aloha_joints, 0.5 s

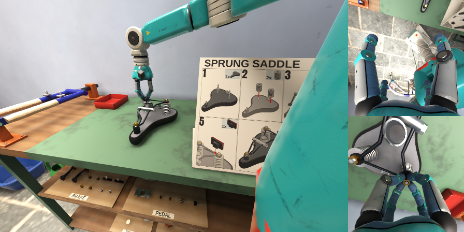R joints 79 56 -87 68 -81 75 -161, 562 -359 105, 0 1 -100, 99 12 0, 14, tips 0 -12 124, 12 0 124, 0 15 123, -12 0 124. L joints 134 21 -82 43 -51 113 -32, 420 -9 525, 0 0 -100, 0 -100 0, 126, tips 0 73 123, 73 0 123, 0 -73 123, -73 0 123. Torso joints 515. Base. Head -49 29. Camera 136 -68 276, 58 -66 -48, -75 -66 0
[2.340, 0.360, -1.438, 0.748, -0.894, 1.966, -0.566, 1.00, 0.000, 0.073, 0.123, 0.073, 0.000, 0.123, 0.000, -0.073, 0.123, -0.073, 0.000, 0.123, 1.377, 0.978, -1.516, 1.180, -1.411, 1.301, -2.808, 0.11, 0.000, -0.012, 0.124, 0.012, 0.000, 0.124, 0.000, 0.015, 0.123, -0.012, 0.000, 0.124, 0.515, 0.000, 0.000, 0.000, -0.849, 0.498]

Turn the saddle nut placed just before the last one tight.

[2.339, 0.360, -1.438, 0.749, -0.894, 1.964, -0.565, 1.00, 0.000, 0.073, 0.123, 0.073, 0.000, 0.123, 0.000, -0.073, 0.123, -0.073, 0.000, 0.123, 1.402, 0.976, -1.565, 1.175, -1.379, 1.278, -2.389, 0.00, 0.000, -0.006, 0.121, 0.005, 0.000, 0.120, 0.000, 0.009, 0.121, -0.004, 0.000, 0.119, 0.516, 0.000, 0.000, 0.000, -0.849, 0.498]
